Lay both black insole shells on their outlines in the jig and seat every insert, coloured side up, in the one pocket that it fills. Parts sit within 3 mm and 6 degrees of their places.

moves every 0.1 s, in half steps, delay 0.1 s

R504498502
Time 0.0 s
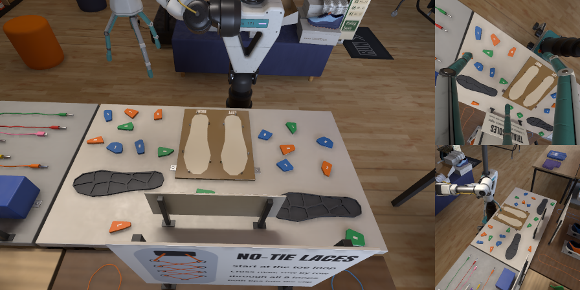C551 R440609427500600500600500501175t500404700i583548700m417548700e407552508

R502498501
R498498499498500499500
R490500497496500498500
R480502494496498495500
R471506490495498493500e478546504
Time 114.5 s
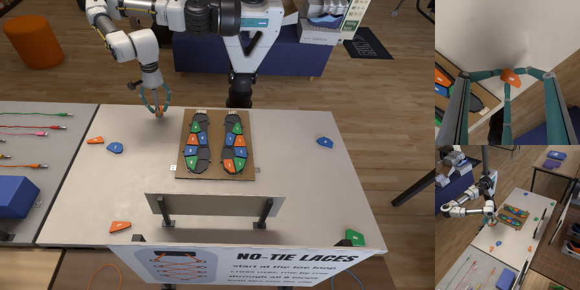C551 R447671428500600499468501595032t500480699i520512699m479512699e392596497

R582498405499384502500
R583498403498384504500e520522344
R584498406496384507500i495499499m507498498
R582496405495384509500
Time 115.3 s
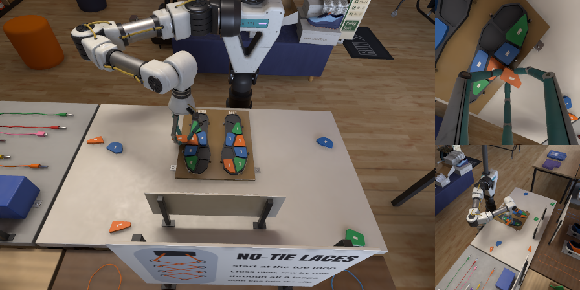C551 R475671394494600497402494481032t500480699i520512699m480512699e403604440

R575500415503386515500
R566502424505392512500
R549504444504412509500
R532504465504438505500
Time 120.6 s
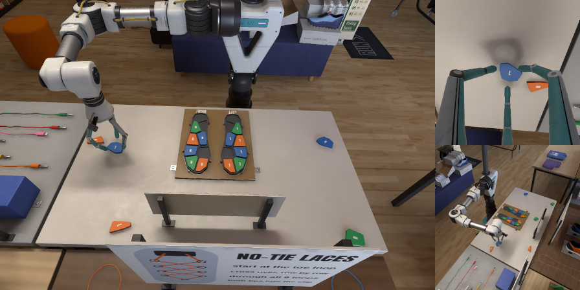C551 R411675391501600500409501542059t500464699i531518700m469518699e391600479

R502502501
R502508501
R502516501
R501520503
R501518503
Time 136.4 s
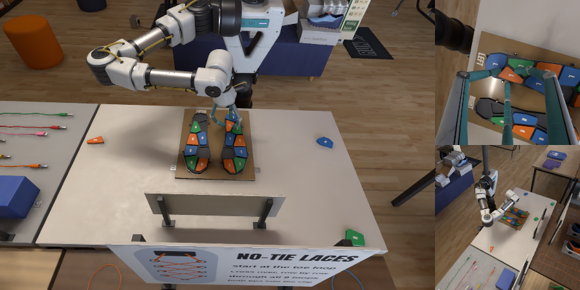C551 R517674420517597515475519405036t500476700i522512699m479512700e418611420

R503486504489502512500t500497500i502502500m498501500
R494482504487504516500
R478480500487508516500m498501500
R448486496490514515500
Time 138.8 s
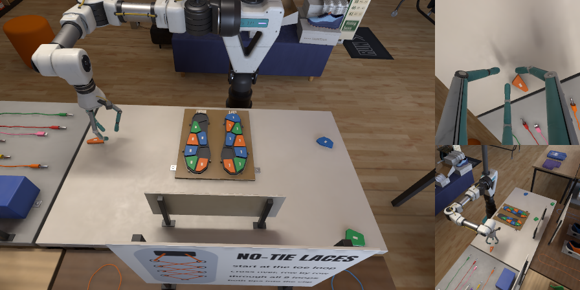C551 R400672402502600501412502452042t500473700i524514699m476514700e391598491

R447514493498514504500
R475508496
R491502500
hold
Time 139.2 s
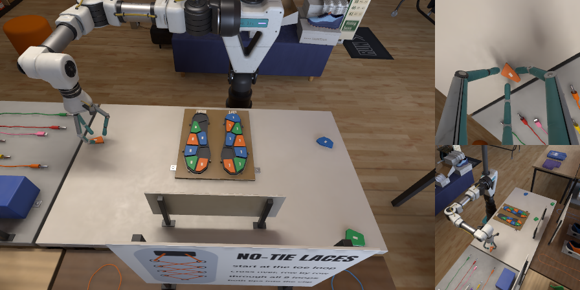C551 R390675401501600500409501459042t500473700i523514699m476514700e391598490

hold
hold
R504502500
R505508498
R504516500
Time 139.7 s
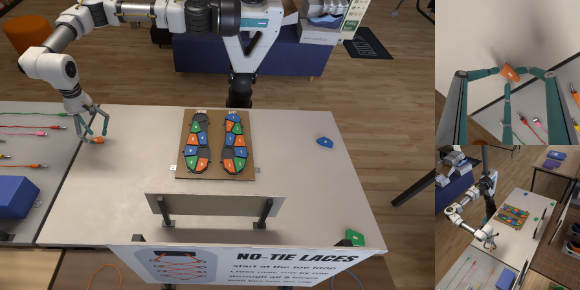C551 R390675401500600500409500459042t500473700i524514699m476514700e391598490

R502520501
R502518501
R502512501t500503500i498498500m503498500
Rt500505500i496497500m505497500
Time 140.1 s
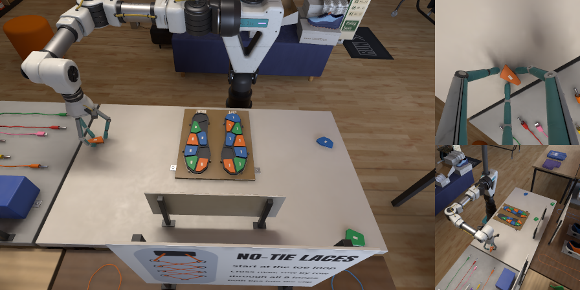C551 R390679400500600500409500459042t500473700i523514699m476514700e391598490

Rt500505500
Rt500505500i496498500m505497500
Rt500505500i496498500m505497500
Rt500506500i496498500m505497500
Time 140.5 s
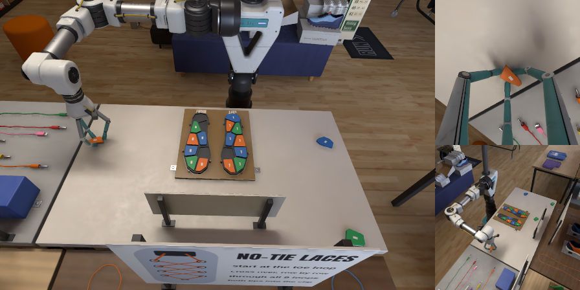C551 R390679400500600500409500459030t500479700i519511700m482510700e391598490

Rt500503498i495497498m505497498
Rt500504498i494496497m506497497
R504494502i494496498
R504478502i494497498
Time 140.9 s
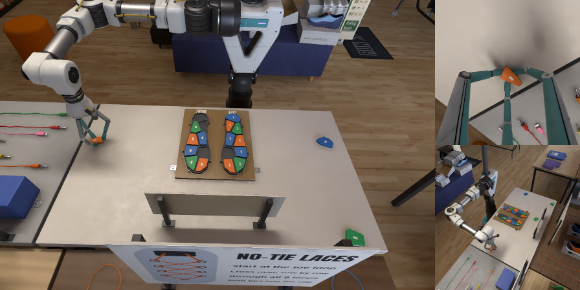C551 R390679400500600500409500459028t500480699i519510699m483509699e391598490

R505460503i495498499m505498499
R513448505500494500500
R529448508500486500500
R558464514500472500500t500503499i494496498
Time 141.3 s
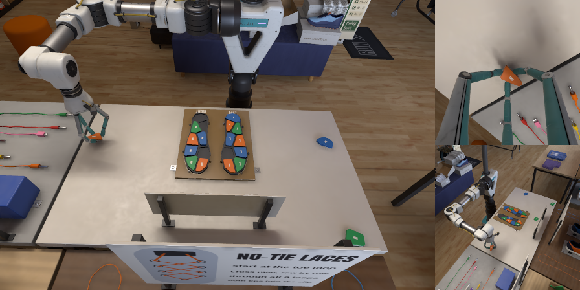C551 R391673400500600500410500457028t500481699i519511699m483510699e391598490

R587480520500458500500e499506506
R615492525503450499500
R630496526501446498500
R640498529501446498500
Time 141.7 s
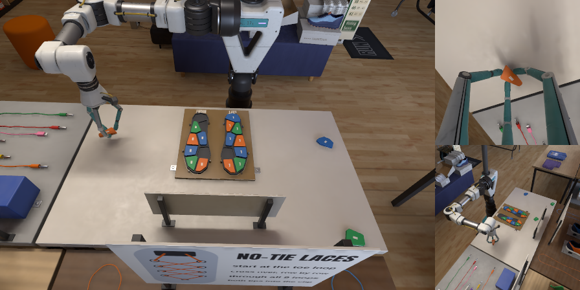C551 R407670404500600500423500436028t500481699i519511699m483510699e391598492

R642498530500446500500
R644498531504446502500
R645498529505446503500
R643498528509444505500i494498498
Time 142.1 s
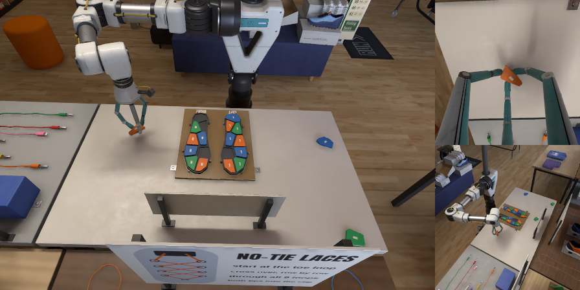C551 R432670409499600500449500414028t500481699i519510699m483510699e391598488

R644498527512446506500
R645498529518446509500e524518353
R646498527520446510500e538516335
R644496527520446508500e558514325
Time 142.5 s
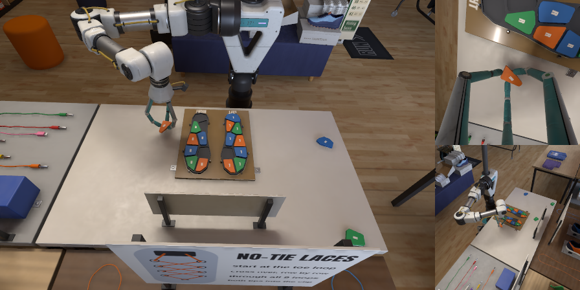C551 R458670414493599507481506402028t500481699i519511699m483510700e393601467

R642498526519446507500e572516328
R632500527517448502500e585518348
R615502525515450501500e583516374
R586502521511460497500i495497499m506498498
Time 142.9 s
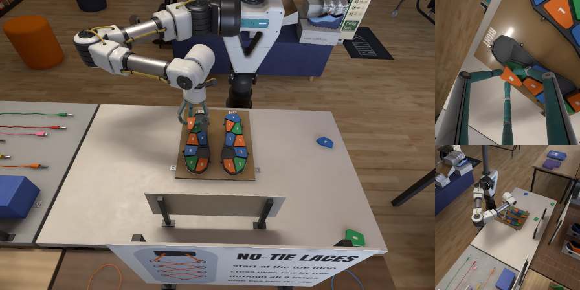C551 R482670419485598514514517402028t500481699i519511699m483510700e406604434

R556502513506472496500
R529502508
hold
R504498502501500498500
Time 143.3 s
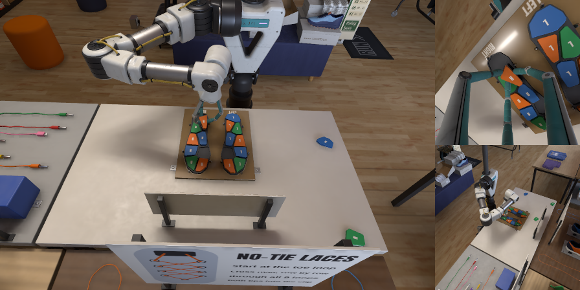C551 R491671421483597516529520407028t500481699i519511699m484510699e416606421

hold
hold
R501502503499504502500
R501506503497510501500
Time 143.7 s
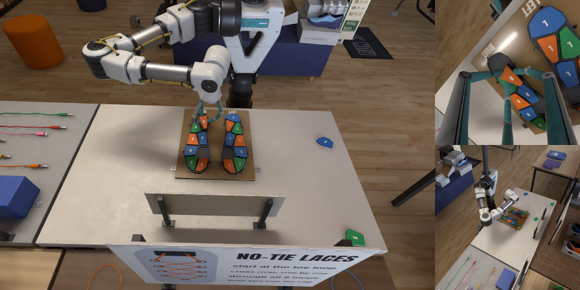C551 R491671421484597516529520407028t500481699i519511699m484510699e416606421

R501510503
R502512501t500502500i493497498
R504510502
R506506501499500502500
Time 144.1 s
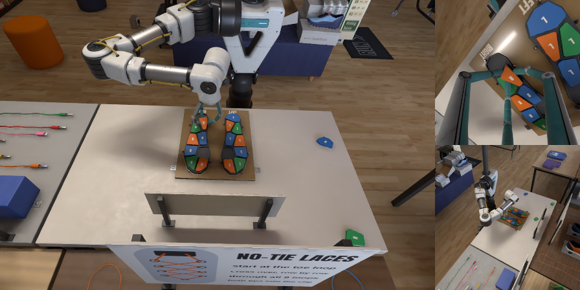C551 R491673421484598516525519405028t500480699i519511699m484510699e415607422

R507502499
Ri495498499m504499499
R505498498t500501500i498499500m501500500
Rt500499500i501500500m500501500
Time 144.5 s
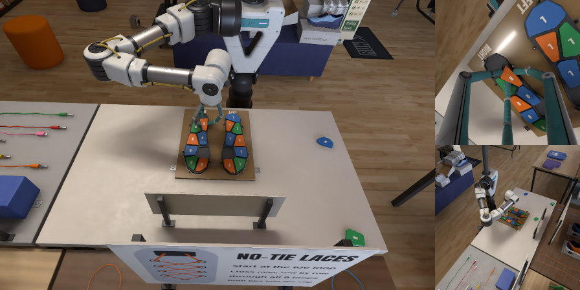C551 R491674420484597516525519405028t500480699i519511699m483510699e416607421

Rt500499500i501501500m499501500
Rt500498500i502501500m499501500
Rt500498500i502501500m498502500
hold
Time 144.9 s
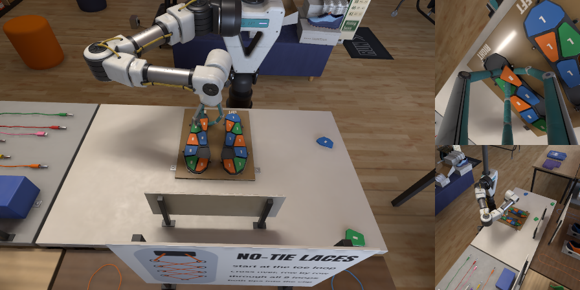C551 R492674420484597515525519405032t500478700i521512700m481511700e416607421

Rt500498500i499500500m498501500
Ri499500500
R500490504496500495500
R500482504489500490500
R497468505487500486500
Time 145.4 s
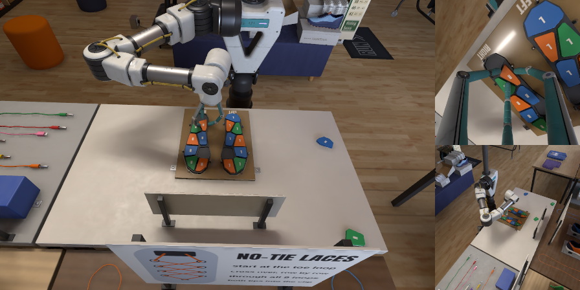C551 R492673420485598514526518405036t500476700i521512699m479512700e416607421

R497462505488500485500
R498464504489500487500
R500474504489500487500
R503484504
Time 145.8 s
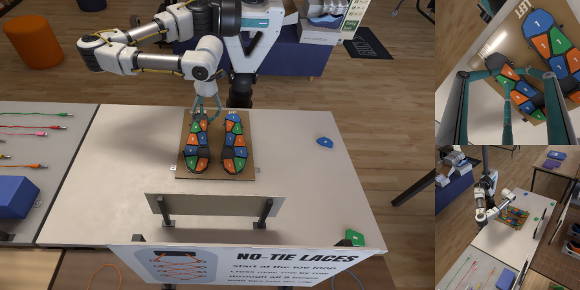C551 R492667420494600506527508404036t500476700i521512699m479512700e410604428

hold
hold
hold
B498504505
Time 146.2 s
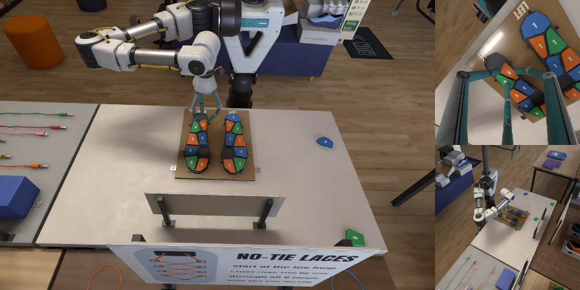C551 R492666420496600504527505404036t500476700i521512699m479512700e408604431

B491513518
B481526535
B473536548
B470541554
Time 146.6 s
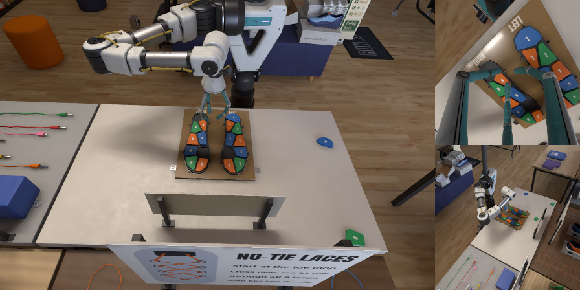C551 R503667422497600504534505406036t500476700i521512699m479512700e418604427

B472538551
B478529540
B487515523
hold
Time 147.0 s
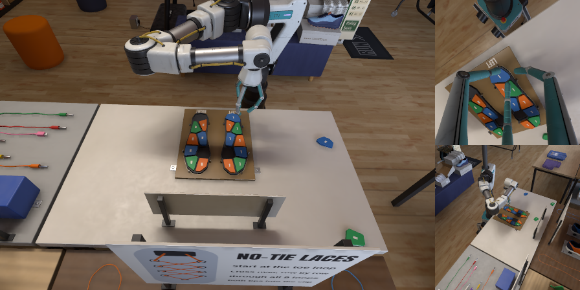C551 R532666431494600503546505412036t500476700i521512699m479512700e446603422

hold
hold
hold
hold
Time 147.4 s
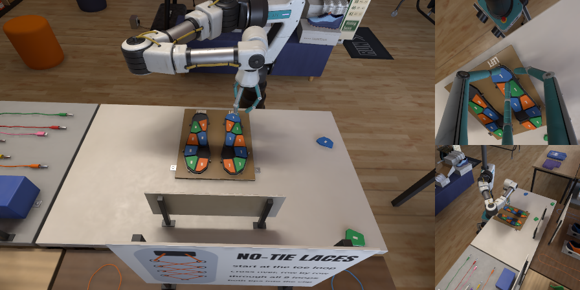C551 R529667430496600503546505412036t500476700i521512699m479512700e444604425

hold
hold
hold
hold
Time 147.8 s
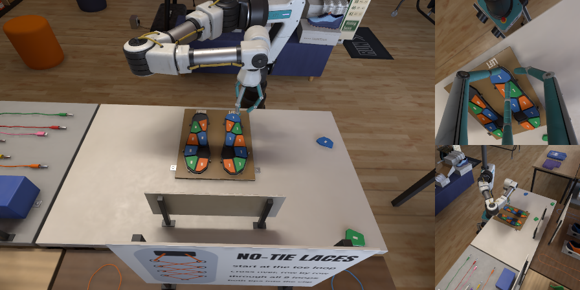C551 R531666431496600503547505412036t500476700i521512699m479512700e446604423

hold
R512498499497510496500t500495500i505503500m495503500
R528498494495522493500t500490500i509505500m491505500
R555498485495542493500
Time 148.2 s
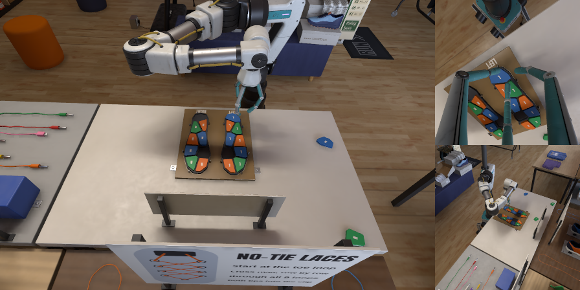C551 R531666430497600502544504410042t500472700i524514700m476514700e446604423

R582498477496560495500
R608498465496574498500
R624498460498578499500
R631498459498580499500e622498432
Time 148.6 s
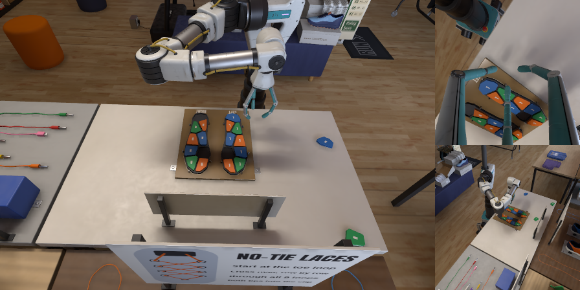C551 R546666425500600500508500400056t500466700i530517700m470517700e457605414

R633498460498580499500e620494442
R632496458498582499500
R632498458498582499500
R632498458498580499500
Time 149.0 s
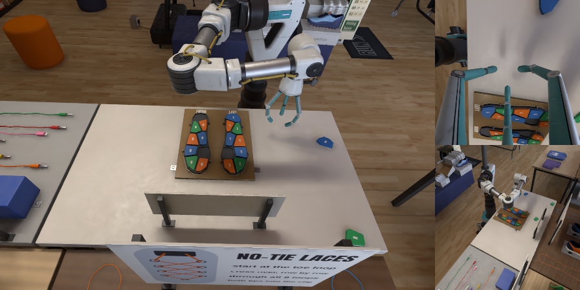C551 R570666417499600501459500409056t500466700i530517700m470517700e481604402

R632498458498580499500
R632502458498580499500
R629510458496580498500
R620524463496578498500
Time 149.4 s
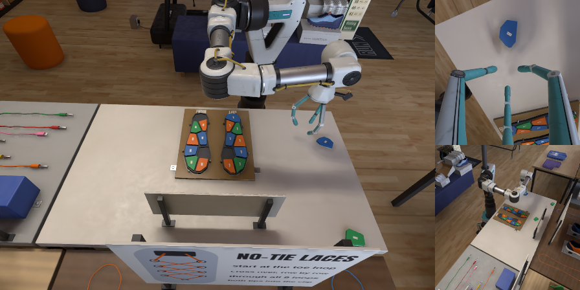C551 R593667409499600501420500440056t500466700i530517700m470517700e504604398

R605534466496574498500
R578536475498560499500
R551530484498542499500
R526518493499524497500
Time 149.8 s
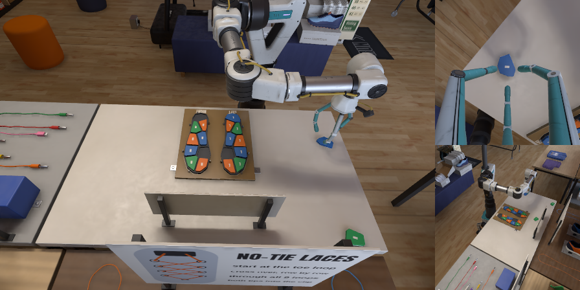C551 R611672403499600501402499479056t500466700i530517700m470517700e522606398

hold
hold
R501498503498500499500
hold
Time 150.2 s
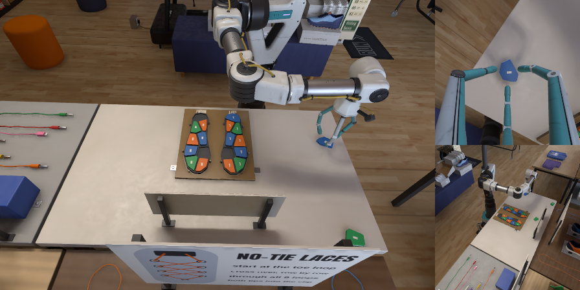C551 R613674402500600501401500486056t500466700i530517700m470517700e525607398

hold
R501504503
R499512502
R499520502
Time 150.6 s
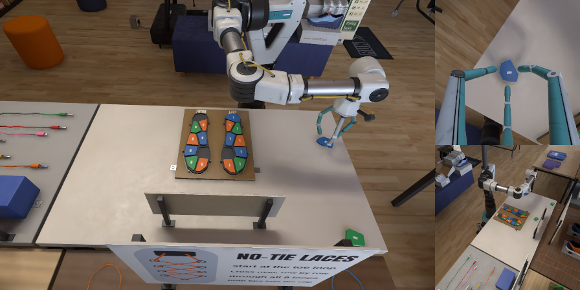C551 R613675402500600500401500486056t500466700i530517700m470517700e525607398

R499524502
R502520501
R502512501t500503500i498499500m503498500
Rt500505500i496497500m505497500
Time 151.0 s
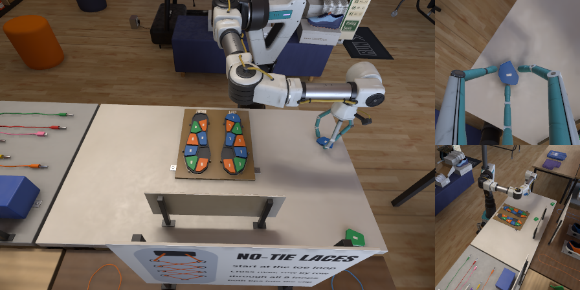C551 R613679402500600500401500486056t500466700i530517700m470517700e524609399

R501500503t500505500i496497500
Rt500506500i496498500m505497500
Rt500505500i495498500m505497500
Rt500501500i499500500m501499500
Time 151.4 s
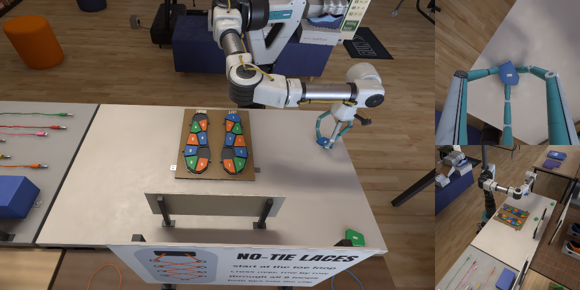C551 R613679402500600500401500486045t500472700i526515700m476514700e524610399

Rt500504498i494496498m506497498
hold
R501496503t500505499i493496498m507496498
R501480503
R499462502i494496499
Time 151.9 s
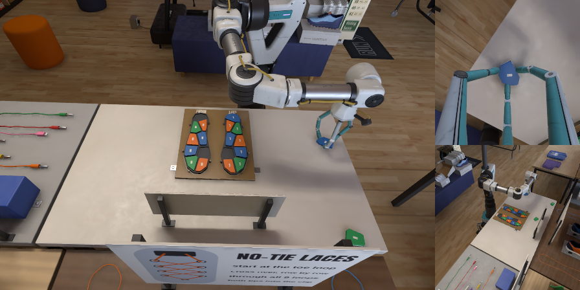C551 R613679402500600500401500486043t500473699i525514699m476514700e524610399

R489448503500498500500t500505499
R474448507500494500500
R444462512500488500500
R416480515500482500500
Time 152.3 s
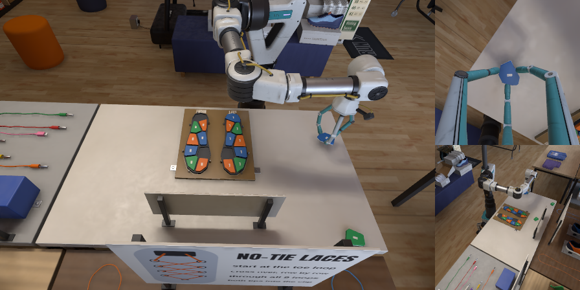C551 R611672402500600500401500484043t500473699i525514700m477514700e522606398

R387492518500478500500
R370498521502476501500
R360498523501476503500
R359498524501476503500
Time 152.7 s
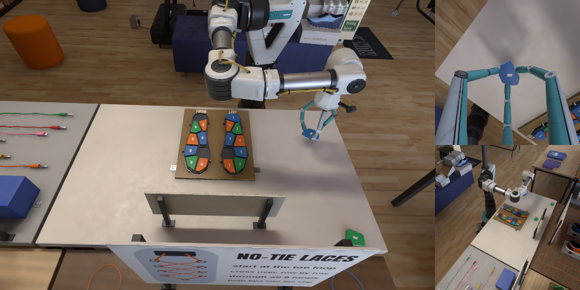C551 R593670405501600500404501472043t500473699i525514700m477514700e504606398

R359498524501474503500
R361498525501474503500
R360498527501476503500
R361498530502476501500
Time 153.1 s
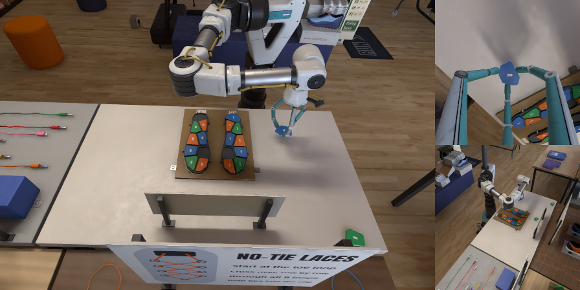C551 R567670409500600500410500457043t500473699i525514700m477514700e479606403

R360498532503476499500e351492588
R362498533504476497500
R361498534505476491500
R362498537506476488500
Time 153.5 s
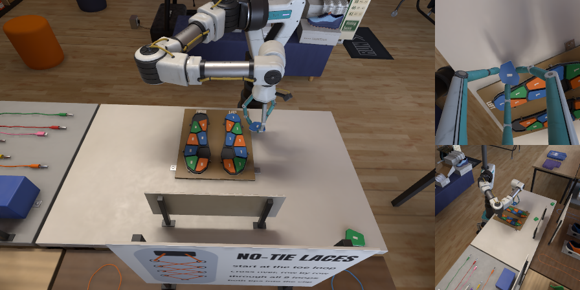C551 R541670414502600500417502444043t500473699i525514700m477514700e452605418

R360498541508476484500
R361498543508476484500
R363498544506476483500
R366498546506476483500
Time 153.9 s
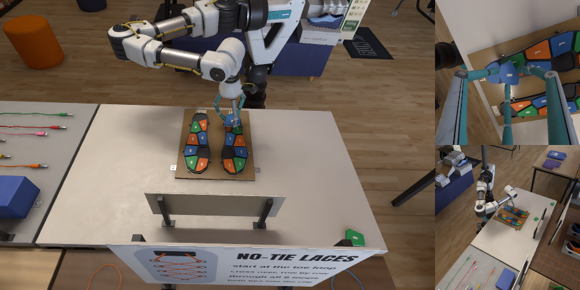C551 R516670421511599506427512433043t500473699i525514700m477514700e426603449

R376500544505476487500
R391502541503476490500e472472654
R421504531500480496500i493496498m506498498
R449502521499486497500
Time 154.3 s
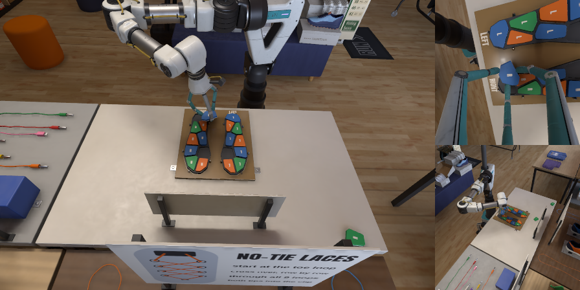C551 R494670429519598511439520423043t500473699i525514700m477514700e416596482

hold
R493498505
hold
R501498503
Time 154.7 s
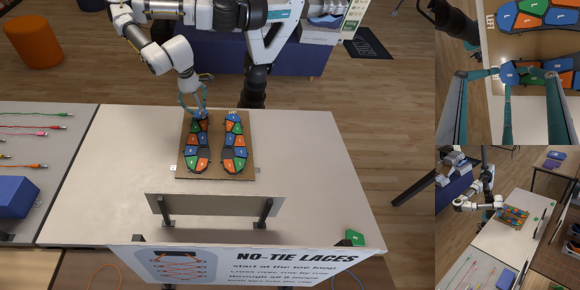C551 R487671431520597511444521420043t500473699i525514700m477514699e416595491

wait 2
R501504503
R499508502500502500500m505496499
R499512502
R499512502
